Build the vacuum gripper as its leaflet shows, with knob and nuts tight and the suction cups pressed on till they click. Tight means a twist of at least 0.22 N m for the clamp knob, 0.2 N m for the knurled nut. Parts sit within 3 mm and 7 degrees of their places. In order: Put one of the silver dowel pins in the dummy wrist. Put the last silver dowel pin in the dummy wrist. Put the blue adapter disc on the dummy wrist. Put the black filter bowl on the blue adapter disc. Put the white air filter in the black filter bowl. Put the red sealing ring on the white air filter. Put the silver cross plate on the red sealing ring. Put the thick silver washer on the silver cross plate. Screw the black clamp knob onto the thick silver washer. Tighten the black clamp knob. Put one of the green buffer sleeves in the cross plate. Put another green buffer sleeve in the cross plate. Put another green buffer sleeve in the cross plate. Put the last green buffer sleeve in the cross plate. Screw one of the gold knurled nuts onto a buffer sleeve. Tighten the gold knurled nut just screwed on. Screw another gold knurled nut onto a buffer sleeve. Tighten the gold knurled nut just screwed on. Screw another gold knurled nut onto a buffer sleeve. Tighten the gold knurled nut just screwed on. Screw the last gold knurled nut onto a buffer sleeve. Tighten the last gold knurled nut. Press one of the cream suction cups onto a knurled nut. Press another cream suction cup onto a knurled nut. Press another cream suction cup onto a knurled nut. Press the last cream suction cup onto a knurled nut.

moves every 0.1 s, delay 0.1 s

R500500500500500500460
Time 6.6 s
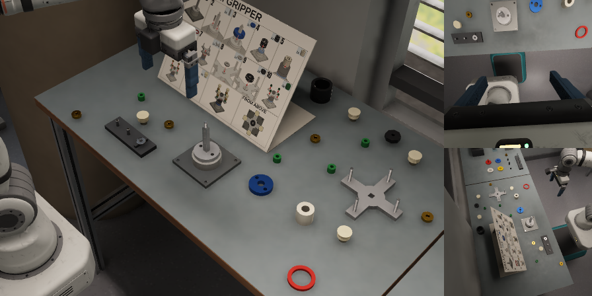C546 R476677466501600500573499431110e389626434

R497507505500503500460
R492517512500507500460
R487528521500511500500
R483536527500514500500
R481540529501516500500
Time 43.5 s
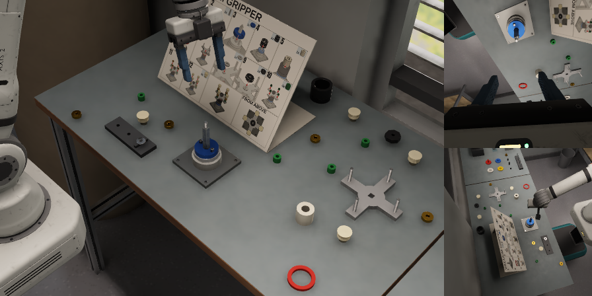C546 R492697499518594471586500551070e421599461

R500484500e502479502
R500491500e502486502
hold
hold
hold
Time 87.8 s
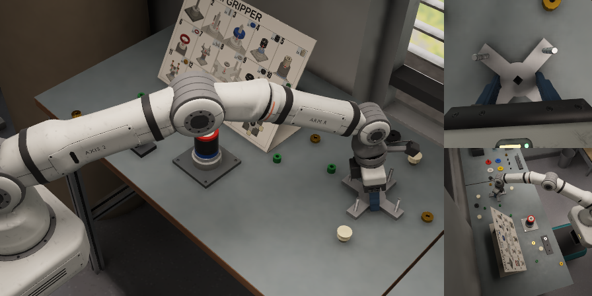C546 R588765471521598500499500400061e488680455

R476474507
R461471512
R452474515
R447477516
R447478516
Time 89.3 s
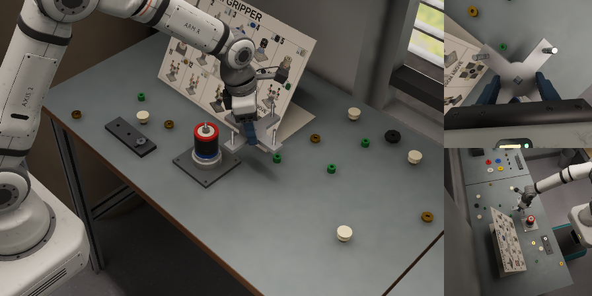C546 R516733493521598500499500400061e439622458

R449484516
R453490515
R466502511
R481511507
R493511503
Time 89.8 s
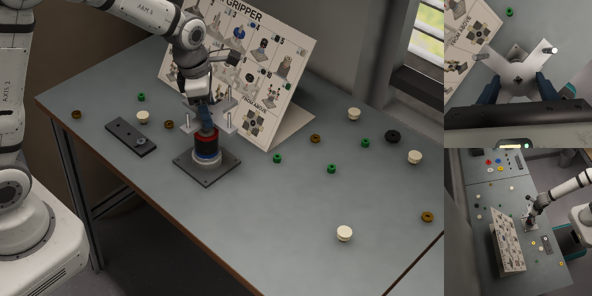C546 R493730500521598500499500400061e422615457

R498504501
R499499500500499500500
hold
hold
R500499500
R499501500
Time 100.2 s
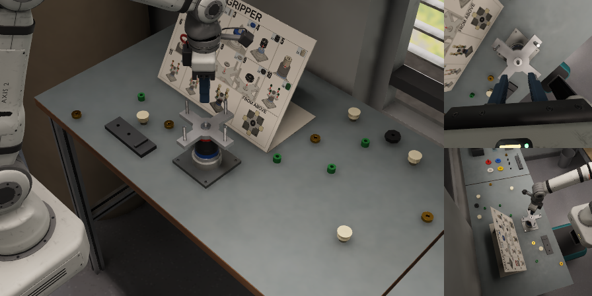C546 R492714500500600500500500400035e422615454

hold
B506500500
B516500500
B527500500
B535500500
B540500500
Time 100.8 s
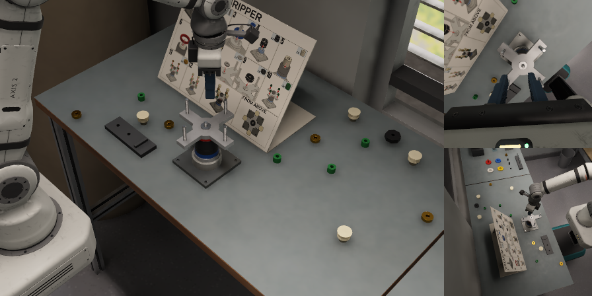C546 R497714506500600500500500400035e429615462

B542500500
B540500500
B535500500
B526500500
B515500500
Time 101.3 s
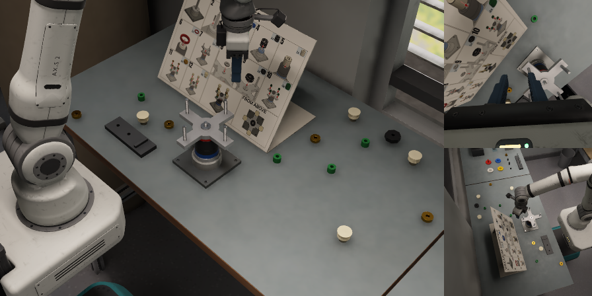C546 R510714519500600500500500400035e440615473

hold
hold
hold
hold
hold
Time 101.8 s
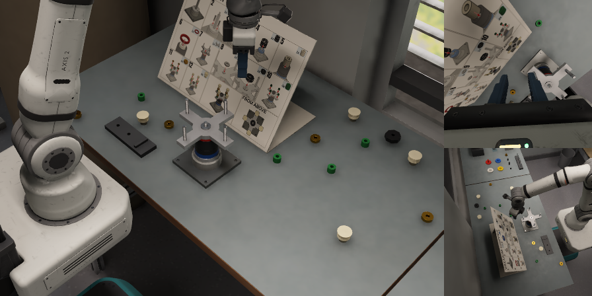C546 R512714522500600500500500400035e443615476

hold
R512504492500497498524
R527509484500494496500
R540513478501492494500
R547516477501490493500
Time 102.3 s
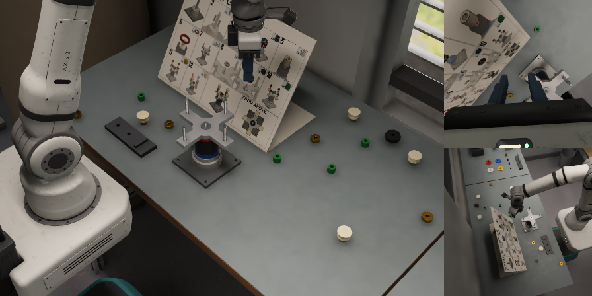C546 R519716518503600500505500400040e447616476

R551519479501488492500
R553521483501487493500
R554522487501487493500
R554522491501487493500
R554523495502487494500
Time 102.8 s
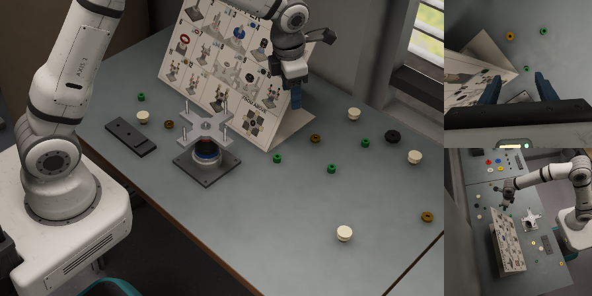C546 R543725509514599504524500403059e460622476

R554524499502486495500
R553526502502486495500
R552526505502486495500
R552526508502486495500
R552526510503485496500
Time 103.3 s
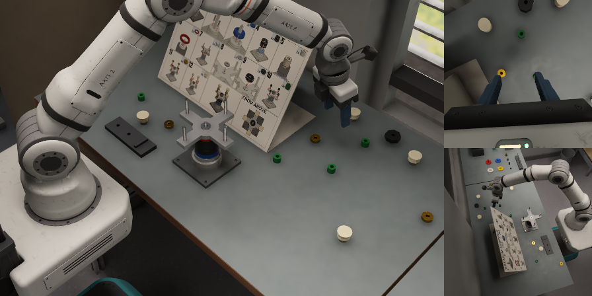C546 R571738509520597511547500412059e481637478

R551526513503485497500
R550526514502486497500
R548526516502486497500
R544525516502487497500
R533522512502490498500
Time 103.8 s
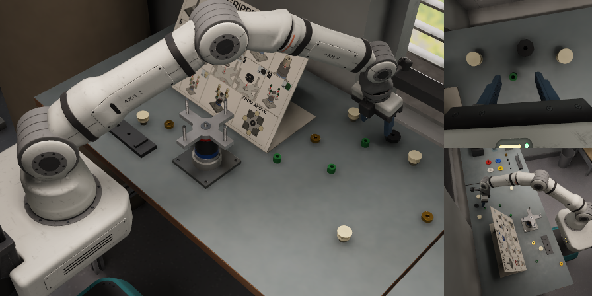C546 R599752516521596520570500429059e504670482

R520518509501494499500
R510510505501497499500
hold
hold
hold
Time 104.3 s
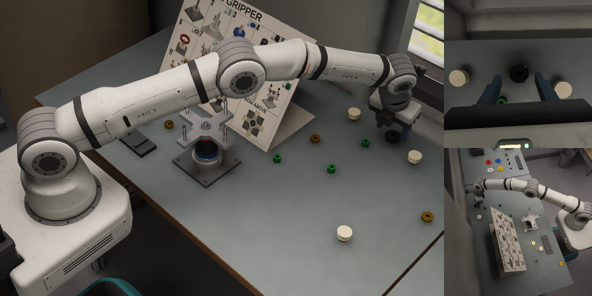C546 R607759519520595523576500435059e508682482

hold
hold
R500499501
R501499501
hold
hold
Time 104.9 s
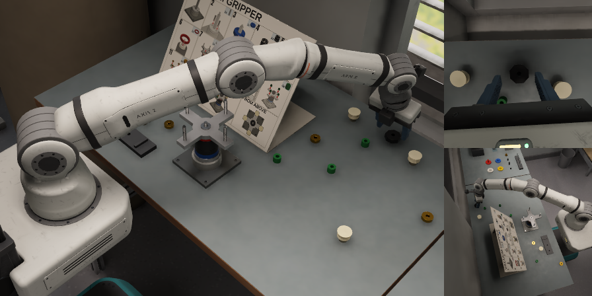C546 R607758519520595524576500434059e508682483

hold
R501506501
R503512502500499500500
R504515503
R503512503
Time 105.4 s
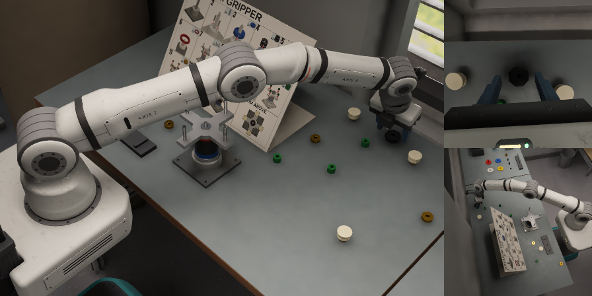C546 R609762520520595524576500435059e509687483

R501507502
hold
hold
R500500500500500500466
hold
hold
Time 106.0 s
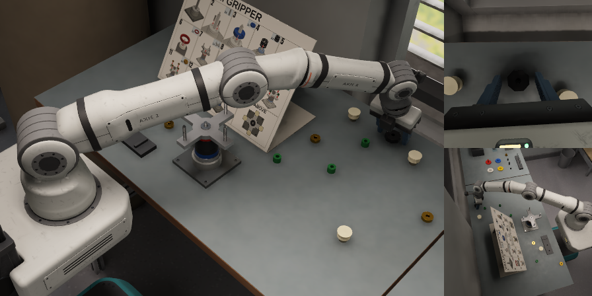C546 R609764521520595524576500435059e509689483

hold
hold
hold
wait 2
R500495500
R498489499500499500500
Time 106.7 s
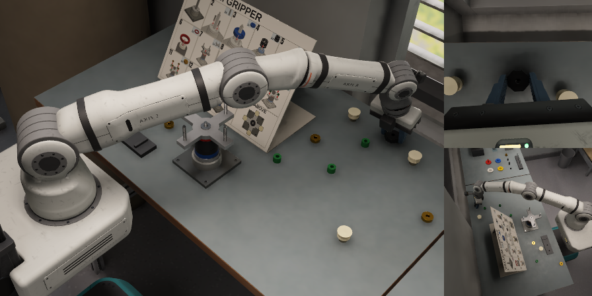C546 R609764521520595524576500435039e509689483

R488481498500496500500
R476476496500492500500
R461474494500488500500
R451477492500484500500
R446479492500482501500
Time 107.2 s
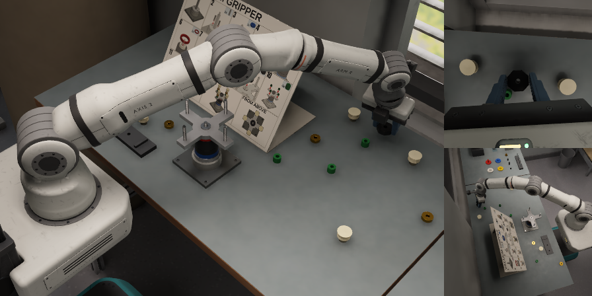C546 R600755519518595526583500444039e504671482

R446480492500482501500
R446481492500482501500
R446481491500482501500
R446480491500482501500
R446480492500482501500
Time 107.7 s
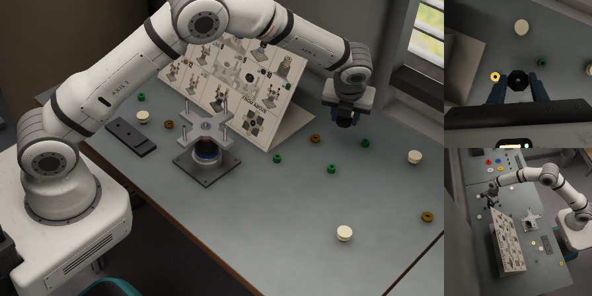C546 R569744514508595530597499475039e485640476

R446480492500482501500
R447480491500482501500
R447480491500482500500
R446480491500482500500
R446480492500482501500
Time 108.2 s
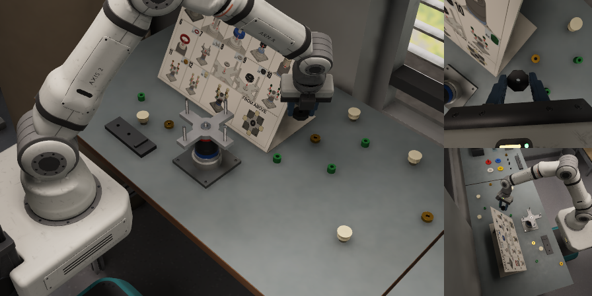C546 R541734510499595531600499507039e466624471

R447480492500482501500
R447481491500482501500
R446481491500481501500
R446481491499481501500
R447484491499482501500
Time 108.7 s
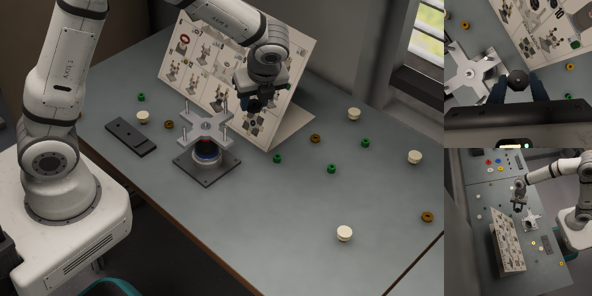C546 R516725505490595529594499535039e449616467

R449494491500483501500
R455506492500485501500
R471516495500490501500
R487519498500495500500
R496513499
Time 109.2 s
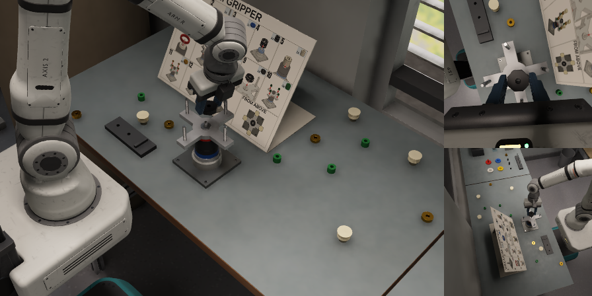C546 R492725501482595525581500559039e434611464

hold
hold
hold
R500501500
R499503500
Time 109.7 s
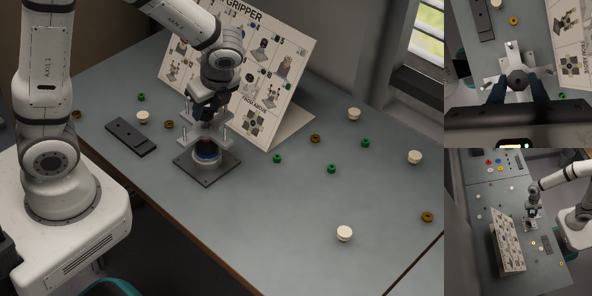C546 R491728501482595525580500560039e436611464

R499507500
R500510499
R500508499
hold
hold
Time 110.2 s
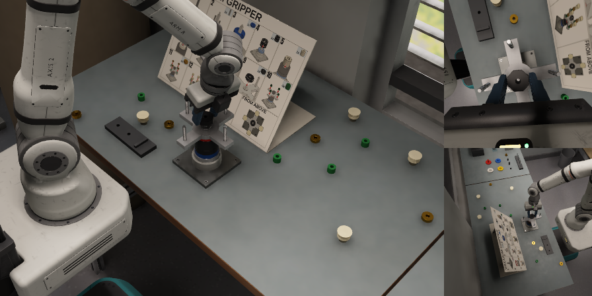C546 R491732501482595525580500560039e438612465

hold
R501502500
R500504501
R500504500
hold
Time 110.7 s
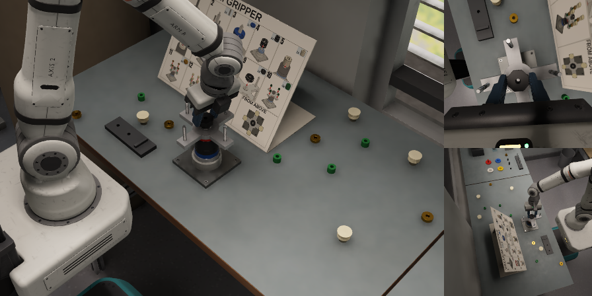C546 R491732501482595525580500560039e439612465

hold
R500502501500500500513
hold
hold
hold
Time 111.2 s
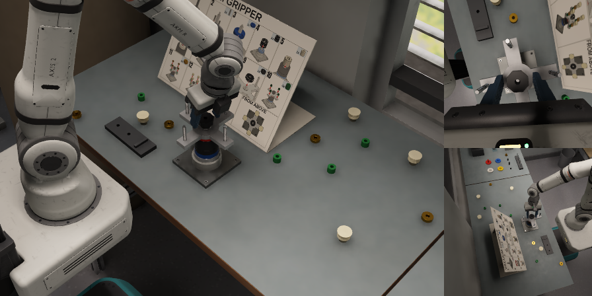C546 R491733501481595524580500560052e439612465

R500500499498500498500
R501501499493500495500
R500501499489499492500
R500500499488499491500
R501500498488500491500
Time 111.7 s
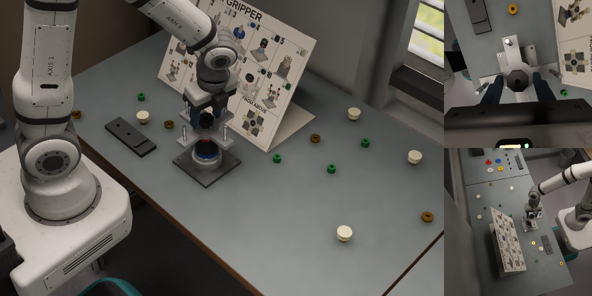C546 R491733500489598514579500561052e436612466

R502500498488500492500
R501499499492488493497
R501499499497468496500
R500500499500452499500
R500500500500446500500
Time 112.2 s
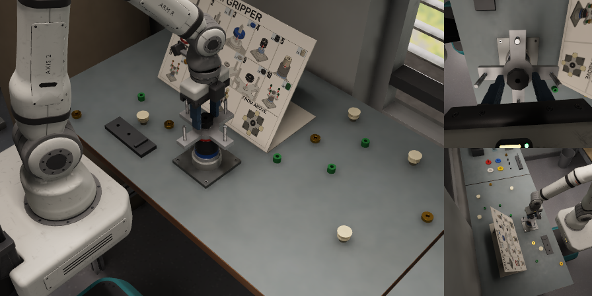C546 R492733500500600500559500581049e432611467

R500500500500457500500
R500500500500479500500
hold
hold
R499500500500500500476
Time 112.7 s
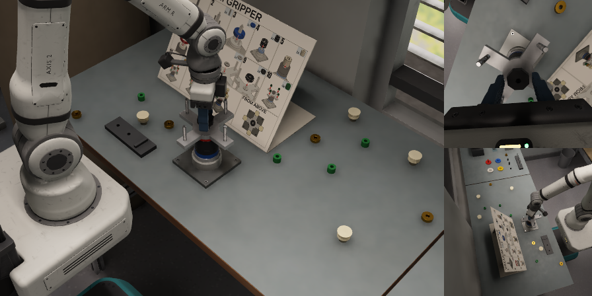C546 R492733500500600500514500599049e433611467

hold
hold
hold
hold
hold
R500500500500512500500
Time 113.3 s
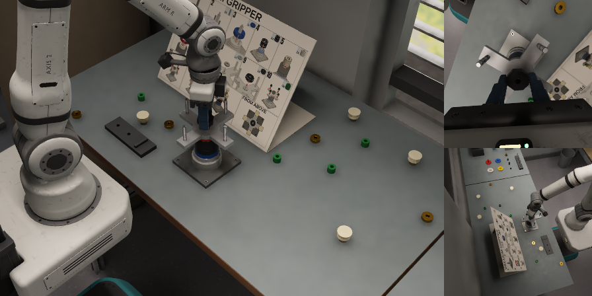C546 R492733500500600500514500599038e432611467

R500500500500534500500
R500500500500551500500
R500500500500557500500
R500500500499558500500
R500500500499558500500
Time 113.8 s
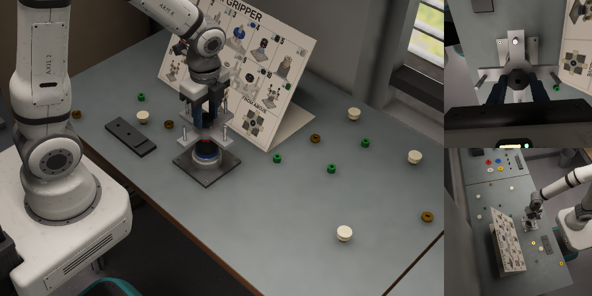C546 R492733500500600500582500557038e433611467

R500500500499558500500
R500500500499558500500
R500500500499557500500
R500500500499557500500
R500500500499558500500
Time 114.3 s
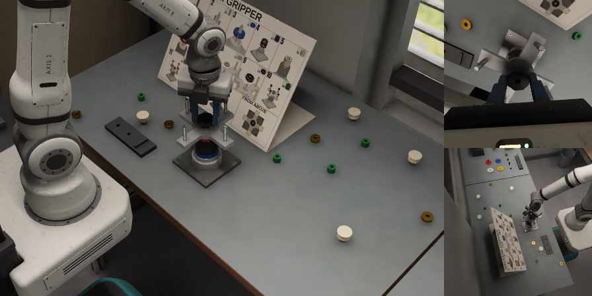C546 R491733500500600500591500458038e433611467

R500500500499558500500
R500500500499558500500
R500500500499558499500
R500500500499557499500
R500500500498557500500
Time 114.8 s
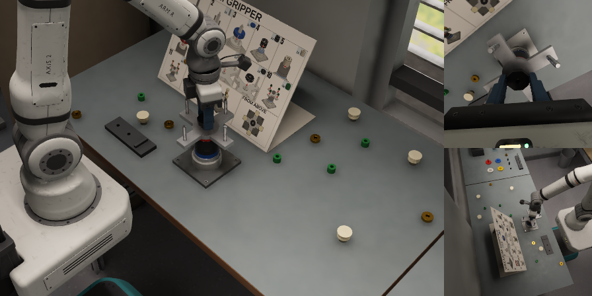C546 R491733500500600501510501400038e432611467

R500500500499558500500
R500500500499558500500
R500500500499558500500
R500500499499557500500
R500500499499557501500
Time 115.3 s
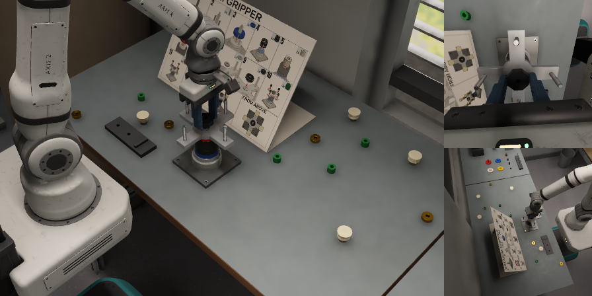C546 R492734500501600501419501441038e432611467

R500500500499558501500
R500500500499558501500
R500500500499558501500
R500501500499558501500
R500501500499558501500
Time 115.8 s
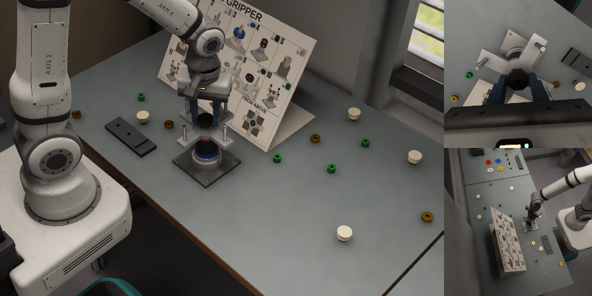C546 R492734500500600500408500540038e433611467

R500501500500545500500
R500501500500523500500
hold
R500500500500501500500
hold
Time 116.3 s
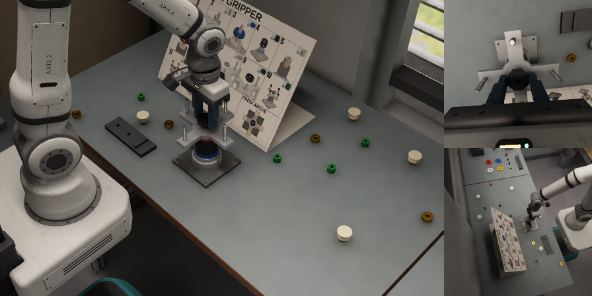C546 R492734500500600500432500573038e433611467

hold
R500500500500500500510
hold
hold
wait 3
R500500500500488500500
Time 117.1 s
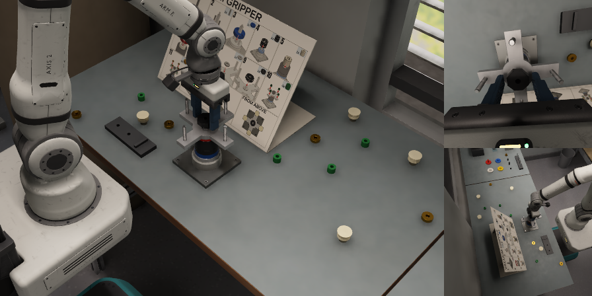C546 R492734500500600500432500573048e433611467

R500500500500467500500
R500500500500451500500
R500500500501446501500
R500500499501446501500
R500500499501446500500
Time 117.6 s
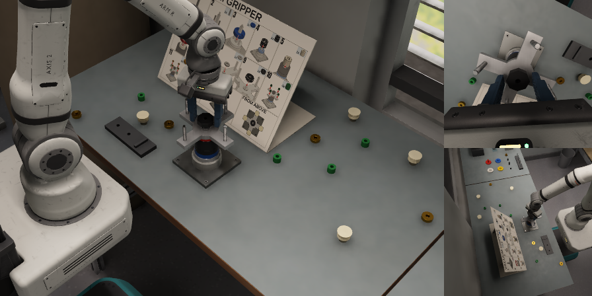C546 R492734500500600500401500513048e433611467

R500500500500446500500
R500499500500445500500
R500500500501445500500
R500500500501446500500
R500500500500446500500
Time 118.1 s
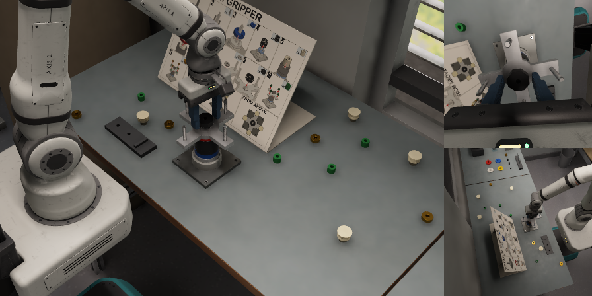C546 R492734500500600500434500425048e433611467

R500500500500445500500
R500500500500445501500
R500499500500446501500
R500499500501446500500
R500500500501446500500
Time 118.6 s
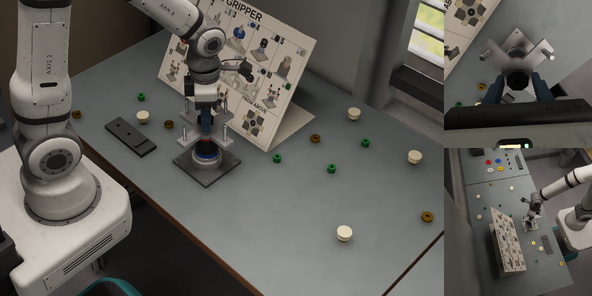C546 R492734500500600500526500403048e433611467

R500500500500446500500
R500500500500445500500
R500500500500445500500
R500499499501446500500
R500500500501446501500
